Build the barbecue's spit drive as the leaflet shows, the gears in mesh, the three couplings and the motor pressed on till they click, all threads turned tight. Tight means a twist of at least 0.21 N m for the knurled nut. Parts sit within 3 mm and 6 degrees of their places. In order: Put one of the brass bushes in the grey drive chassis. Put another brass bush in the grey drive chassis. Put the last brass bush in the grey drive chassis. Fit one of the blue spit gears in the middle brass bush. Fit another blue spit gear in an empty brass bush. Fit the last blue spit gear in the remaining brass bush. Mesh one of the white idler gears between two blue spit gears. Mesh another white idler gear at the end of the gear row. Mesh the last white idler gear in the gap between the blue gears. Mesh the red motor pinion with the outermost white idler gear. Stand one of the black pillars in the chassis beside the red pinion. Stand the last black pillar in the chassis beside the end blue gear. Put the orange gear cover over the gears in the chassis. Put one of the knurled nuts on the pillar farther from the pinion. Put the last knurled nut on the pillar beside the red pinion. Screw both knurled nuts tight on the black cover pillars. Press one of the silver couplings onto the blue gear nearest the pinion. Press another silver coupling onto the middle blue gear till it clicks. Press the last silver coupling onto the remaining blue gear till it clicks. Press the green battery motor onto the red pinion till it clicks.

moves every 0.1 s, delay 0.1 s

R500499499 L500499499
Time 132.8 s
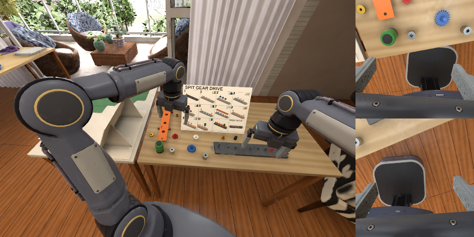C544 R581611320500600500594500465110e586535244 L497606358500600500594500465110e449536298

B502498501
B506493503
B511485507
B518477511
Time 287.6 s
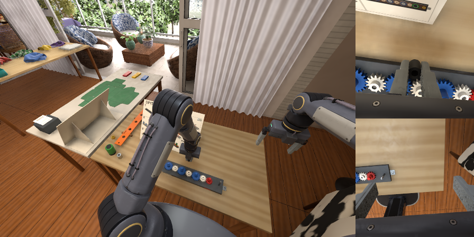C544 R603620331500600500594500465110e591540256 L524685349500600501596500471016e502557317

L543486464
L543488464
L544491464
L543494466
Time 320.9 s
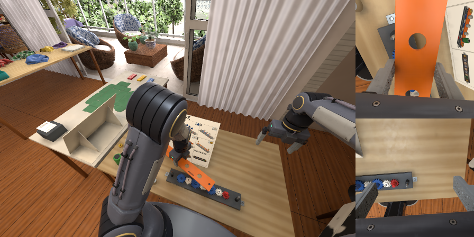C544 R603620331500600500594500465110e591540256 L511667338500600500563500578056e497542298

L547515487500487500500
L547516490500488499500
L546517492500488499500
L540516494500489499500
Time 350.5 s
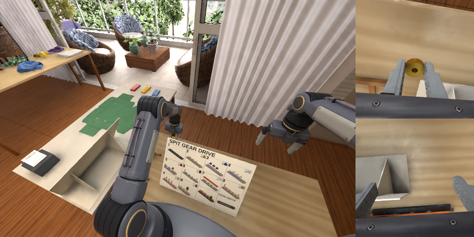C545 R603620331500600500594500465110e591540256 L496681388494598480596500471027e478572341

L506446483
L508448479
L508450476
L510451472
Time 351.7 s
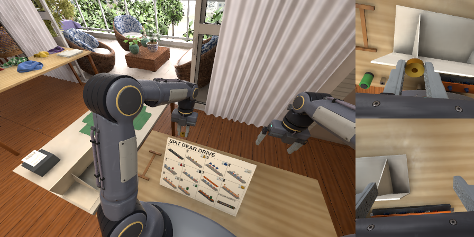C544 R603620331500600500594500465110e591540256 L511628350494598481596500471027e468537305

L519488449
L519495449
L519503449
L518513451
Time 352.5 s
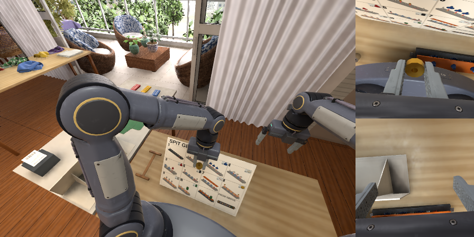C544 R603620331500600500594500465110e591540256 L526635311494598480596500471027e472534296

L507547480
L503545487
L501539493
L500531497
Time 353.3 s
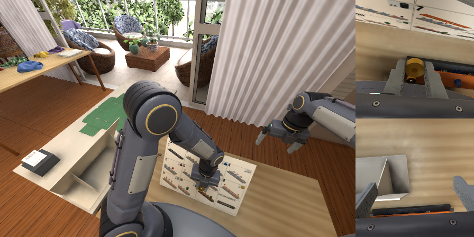C544 R603620331500600500594500465110e591540256 L529662303494598480596500471027e490541301

hold
B499498500
B494493500
B487485500
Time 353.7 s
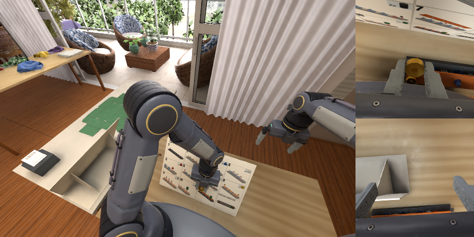C545 R603620331500600500594500465110e591540255 L529662303494598480596500471027e490540300

B479477500
B473469500
B468463500
B463457500
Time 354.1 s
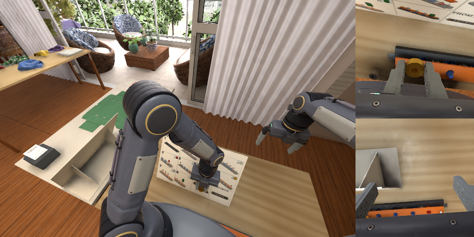C544 R603620331500600500594500465110e591540256 L529662303494598480596500471027e490540301

B458452500
B455449500
B454448500
B454447500
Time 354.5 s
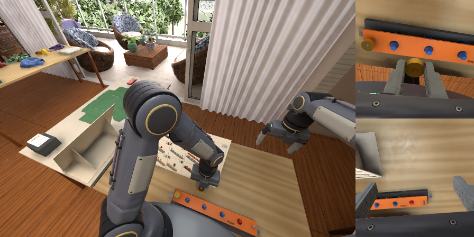C544 R603620331500600500594500465110e591540256 L529662303494598480596500471027e490540301

B455448500
B455448500
B459453500
B464458500
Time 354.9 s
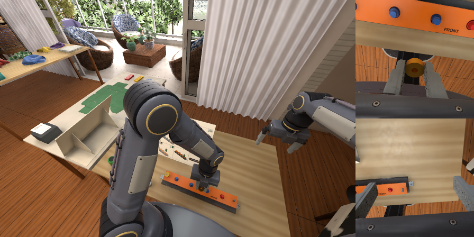C544 R603620331500600500594500465110e591540257 L529662304494598480596500471027e489541302

B469464500
B474470500
B480478499
B487485500
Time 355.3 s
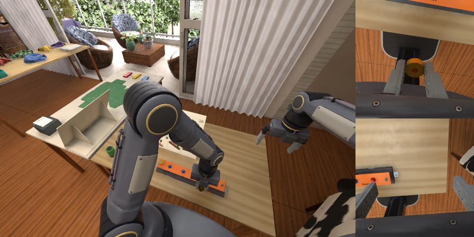C544 R602620331500600500594500465110e591540257 L529662304494598480596500471027e489541302

B494493500
hold
hold
hold
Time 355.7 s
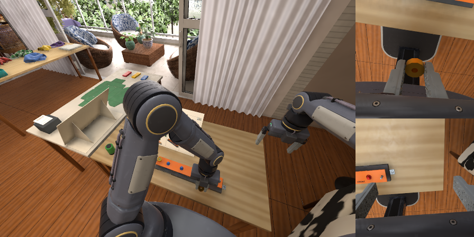C544 R603620331500600500594500465110e591540256 L529662303494598480596500471027e490541301

hold
L505502502
L511506506
L519509510
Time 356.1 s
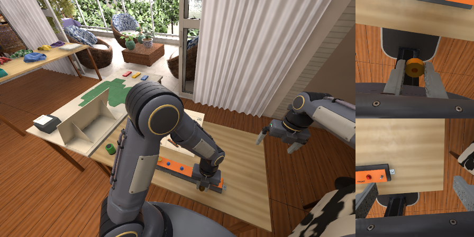C544 R603620331500600500594500465110e591540256 L531664305494598480596500471027e492542302

L525512513
L531515516
L535518518
L537519519
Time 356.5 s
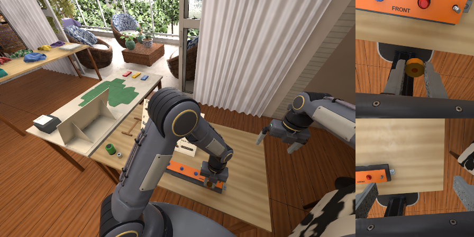C544 R603620331500600500594500465110e591540256 L544670311494598480596500471027e503550307

L534519518
L530518515
L525517512
L517514509
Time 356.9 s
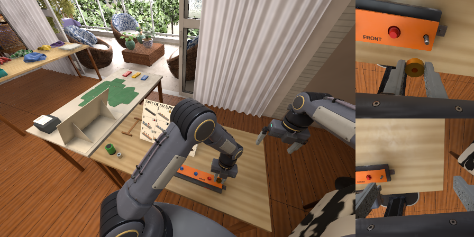C544 R603620331500600500594500465110e591540256 L557678318494598480596500471027e513561311

L510511506
R498499500 L504506502
L501501500
hold
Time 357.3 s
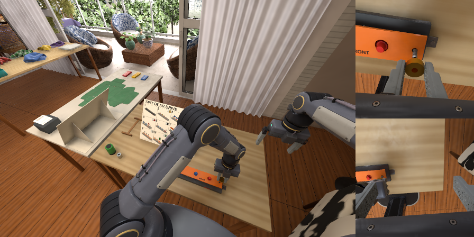C544 R602620331500600500594500465110e591540256 L560681319494598480596500471027e516564312

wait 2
L498502500
L498504500
L498505500
L499504500
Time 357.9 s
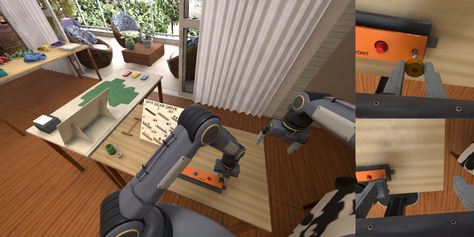C544 R602620331500600500594500465110e591540256 L560682320494598480596500471027e516565312

L499504500
L499504500500500500500
hold
hold
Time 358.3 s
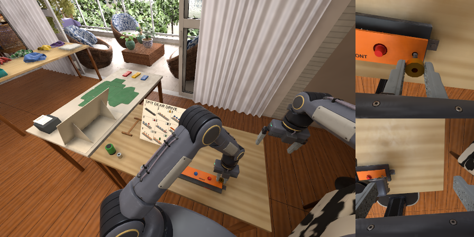C544 R602620331500600500594500465110e591540256 L560684320494598480596500471027e517566313

hold
L499504499
L499509499
L499509499
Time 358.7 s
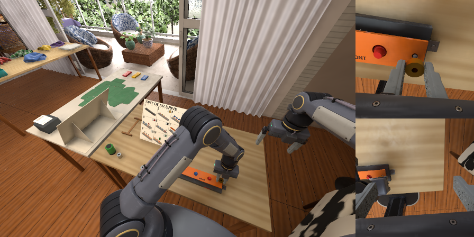C544 R602620331500600500594500465110e591540256 L560686320494598480596500471027e518567313

L499505499
hold
hold
hold
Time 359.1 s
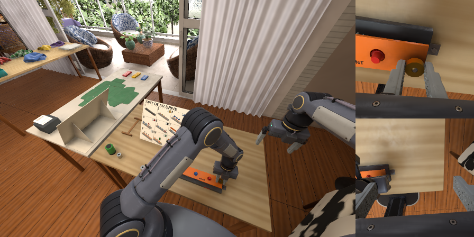C544 R602620331500600500594500465110e591540256 L560688320494598480596500471027e519568314

L499500499500500500510
L499500499500500500509
hold
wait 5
L498490500500499500500
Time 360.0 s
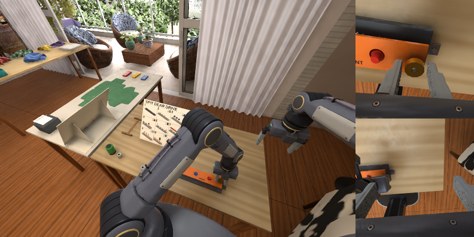C544 R602620331500600500594500465110e591540256 L560688320494598480596500471036e519569314

L497481500500497500500
L491477502501492500500
L482479505502487500512
L470482511502481499500
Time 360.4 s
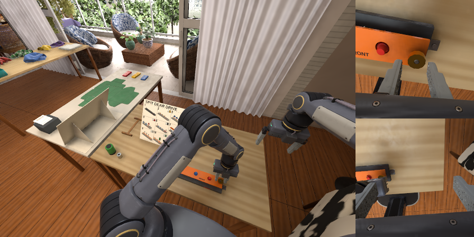C544 R602620331500600500594500465110e591540256 L558681321495598480598501479036e514562312

L460485515503476499500
L454488517503473500500
L452491517503472501500
L451494518503473501500
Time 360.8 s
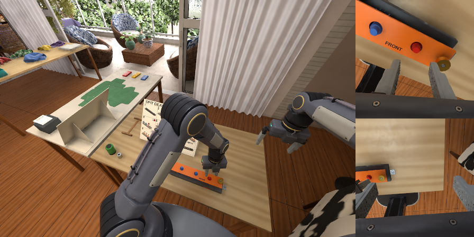C544 R602620331500600500594500465110e591540256 L541675327502599484599500514048e501552312

L451496518504473501500
L450498518503473502500
L450499518503473502500
L451500518503473502500
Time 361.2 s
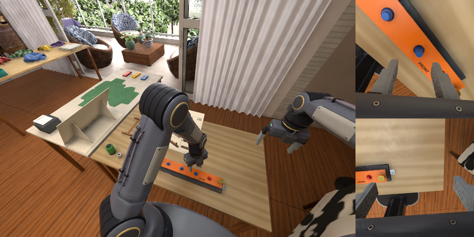C544 R603620331500600500594500465110e591540256 L521674335506599490586500551048e491547312

L451501518503473503500
L449503518502472503500
L449504518502472503500
L450505518502473503500
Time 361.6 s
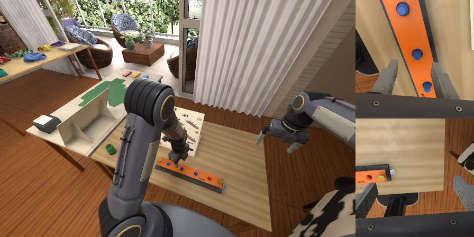C544 R603620331500600500594500465110e591540256 L500675343505600496559500581048e484546314

L451506517502474504500
L456508515502476503500
L463510513501479503500
L473511509501484502500
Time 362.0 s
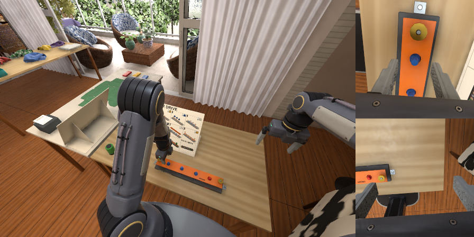C544 R603620331500600500594500465110e591540256 L481678350502600500525500597048e480548320

L483510505500489502500
L491506501500494501500
L497502500
hold
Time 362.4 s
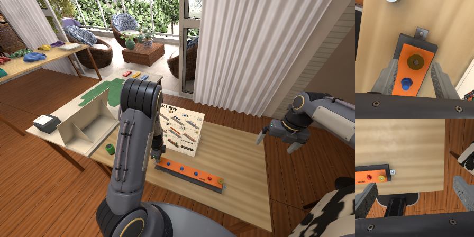C544 R603620331500600500594500465110e591540256 L475682352500600499511501599048e479550323

hold
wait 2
L501499499
hold
hold
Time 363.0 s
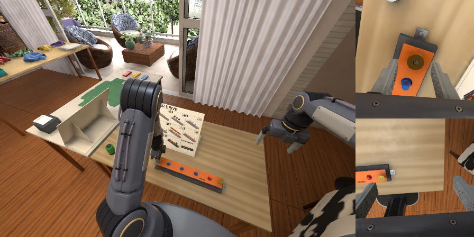C544 R603620331500600500594500465110e591540256 L475682352500600500512500599048e479550323

hold
L499505500
L500510500
L500513500
L500512500
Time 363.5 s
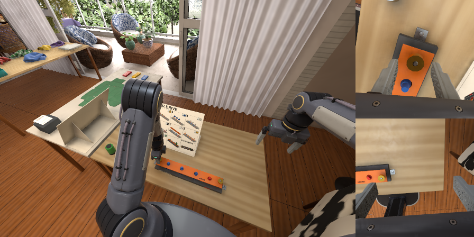C544 R603620331500600500594500465110e591540256 L475684352500600499512501599048e480553326

L499510500
L499506499
hold
hold
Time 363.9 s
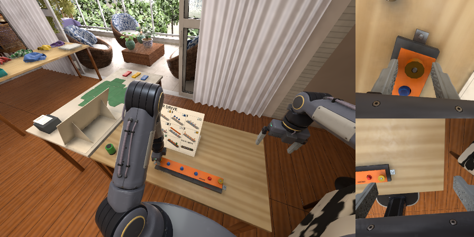C544 R603620331500600500594500465110e591540256 L475688352500600500512500599048e479555328

L500500499500500500460
L500500499500500500460
L499500499500500500460
L499499499
L499499499501500500460
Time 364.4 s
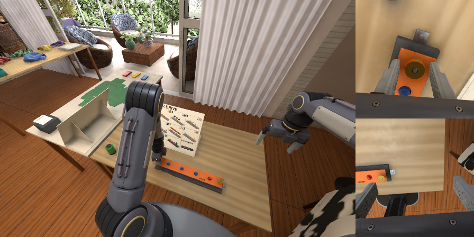C544 R603620331500600500594500465110e591540256 L475688352500600500512500599028e479555328

L500499499501500500472
hold
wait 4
R495505497500495500460
R491511496500488500460
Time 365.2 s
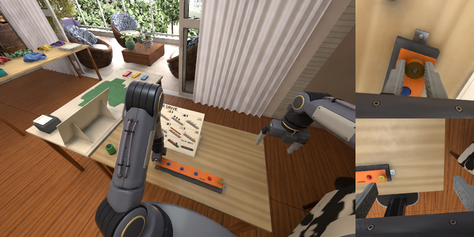C544 R602620331500600500594500466110e591540256 L475688352500600500512500599027e479555328

R485519495500481500460
R481524494500477500500
R477530493500472500460
R476533493500469500464
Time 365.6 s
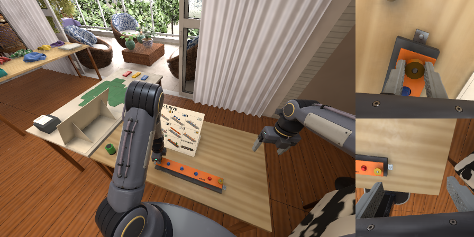C544 R596629329500600500600500494077e592540257 L475688352500600500512500599027e479555328

R475534493501468500500
R475534492501467500500
R474534492500467500500
R474533492500468500500
